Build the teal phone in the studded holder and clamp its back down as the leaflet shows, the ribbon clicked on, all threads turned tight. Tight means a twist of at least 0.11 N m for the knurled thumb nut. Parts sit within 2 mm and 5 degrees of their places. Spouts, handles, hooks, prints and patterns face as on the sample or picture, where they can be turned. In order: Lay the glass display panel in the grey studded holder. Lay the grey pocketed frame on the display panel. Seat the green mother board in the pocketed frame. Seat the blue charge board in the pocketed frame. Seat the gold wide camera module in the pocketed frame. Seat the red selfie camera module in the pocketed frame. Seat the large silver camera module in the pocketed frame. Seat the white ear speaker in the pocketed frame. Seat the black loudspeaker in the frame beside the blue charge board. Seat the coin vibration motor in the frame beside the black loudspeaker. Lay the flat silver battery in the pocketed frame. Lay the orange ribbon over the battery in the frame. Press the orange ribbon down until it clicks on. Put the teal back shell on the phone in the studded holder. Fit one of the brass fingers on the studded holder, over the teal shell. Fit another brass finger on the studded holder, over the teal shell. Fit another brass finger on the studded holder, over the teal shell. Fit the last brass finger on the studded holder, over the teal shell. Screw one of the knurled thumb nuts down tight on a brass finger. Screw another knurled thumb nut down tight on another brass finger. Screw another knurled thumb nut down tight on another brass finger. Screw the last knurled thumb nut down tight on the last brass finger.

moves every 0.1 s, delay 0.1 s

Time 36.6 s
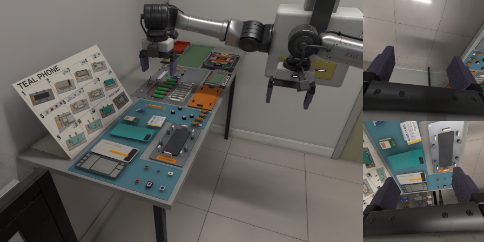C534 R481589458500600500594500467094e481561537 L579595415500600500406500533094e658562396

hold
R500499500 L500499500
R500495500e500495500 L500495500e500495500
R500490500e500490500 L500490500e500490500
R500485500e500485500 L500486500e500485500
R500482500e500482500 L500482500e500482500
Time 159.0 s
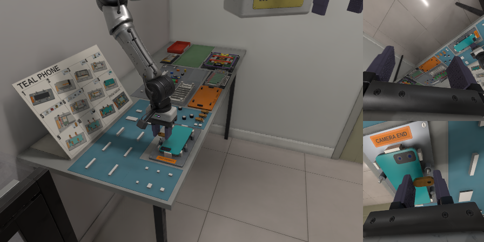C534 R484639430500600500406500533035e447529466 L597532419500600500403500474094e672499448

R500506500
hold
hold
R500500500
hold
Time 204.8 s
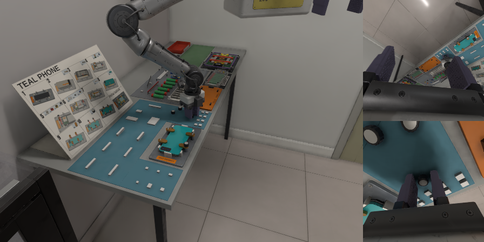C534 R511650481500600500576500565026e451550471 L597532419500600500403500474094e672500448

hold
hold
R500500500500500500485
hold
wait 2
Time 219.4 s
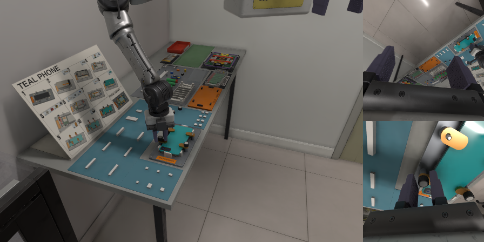C534 R482642431499600500597501526024e446532468 L597532419500600500403500474094e672499448

R501488504500498500500
R503490514500493500500
R505494526500487500503
R507498540500480500500
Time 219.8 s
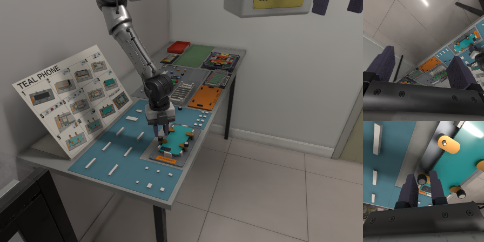C534 R483638437499600500593501535024e444528472 L597532419500600500403500474094e672499448

R509499550500476500500
R510500554500474499500
R510500553501474499500
R510500552501474500500
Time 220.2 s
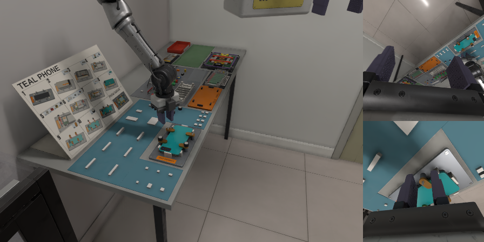C534 R486638460500600500574500568027e442525477 L597532419500600500403500474094e672499448

R510501553500474500500
R510504553500474500500
R509508548500477500500
R507516536500482500500
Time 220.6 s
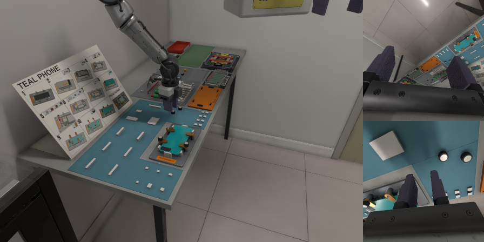C534 R489640482500600500543501590027e441527479 L597532419500600500403500474094e672499448

R505521523501488499500
R502517510
R500510502500499500500
hold
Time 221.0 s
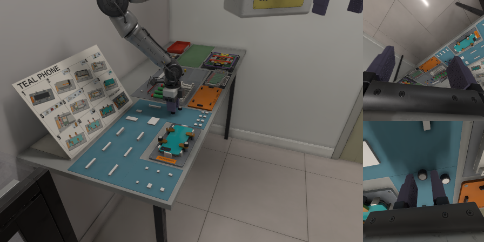C534 R490647489500600500533500594027e443534477 L597532419500600500403500474094e672499448

R500501499
hold
hold
hold
R500502500
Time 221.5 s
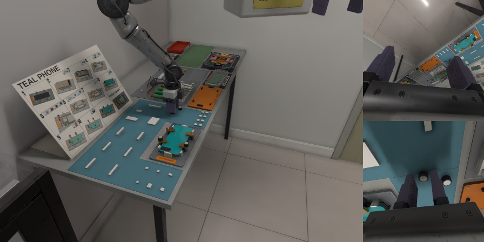C534 R490647488500600500533500594027e443535477 L597532419500600500403500474094e672499448

R500505500
R500507500
R500507500
R500506500
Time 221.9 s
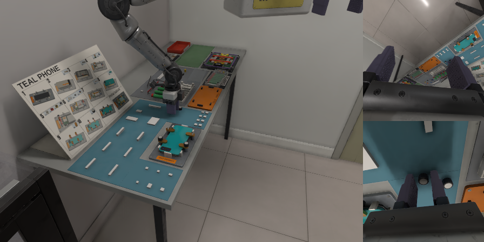C534 R490649488500600500533500594027e444537477 L597532419500600500403500474094e672499448

R500505500
R500503500
hold
hold
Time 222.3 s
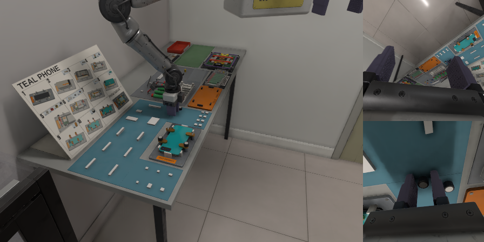C534 R491651488500600500533500594027e444538476 L597532419500600500403500474094e672499448

R500500500500500500485
hold
hold
hold
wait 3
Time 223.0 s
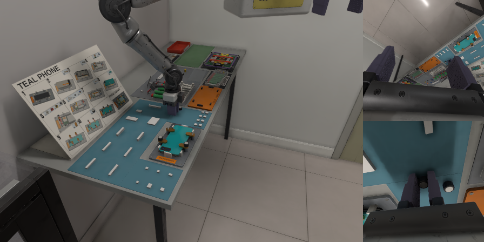C534 R491651488500600500533500594017e444538476 L597532419500600500403500474094e672499448

R500500500500500500494
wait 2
R500495500
R501488499500499500500
R503476492500494500500
R507468483500487500500
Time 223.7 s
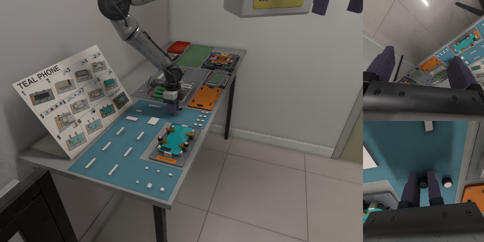C534 R491645487500600500530500596017e443534477 L597532419500600500403500474094e672499448

R512473469500477500500
R516484458500468500500
R519493451500463500500
R520498451500462500500e510511478
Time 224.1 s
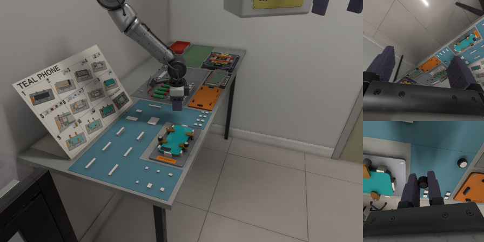C534 R498637471500600500486500599017e443530475 L597532419500600500403500474094e672499448

R520501451500462500500
R519500450499462500500
R518500452499463500500
R517500456500465500500
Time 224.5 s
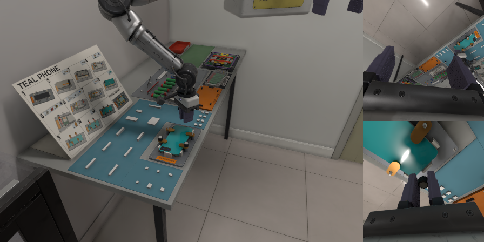C534 R507637450500600500435500576017e449535464 L597532419500600500403500474094e672499448

R513502468500474500500
R507504482500485500500
R502507493500494500500
R501508499
